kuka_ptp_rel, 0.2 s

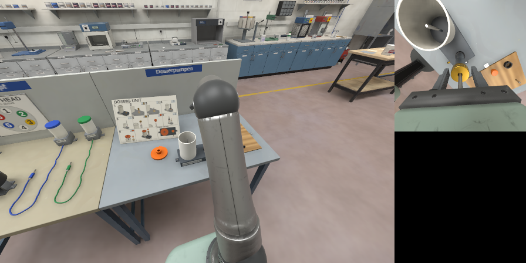R joints -6 30 -24 92 13 60 98, 572 -109 1044, 0 0 -100, 86 -50 0, 53. Torso joints 551. Base. Head -17 41. Camera 13 125 1570, 72 -22 -66, -30 -96 0

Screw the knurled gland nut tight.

PTP_REL {A1 3.92, A2 -0.72, A3 5.49, A4 0.05, A5 -3.24, A6 -0.52, A7 -23.20}
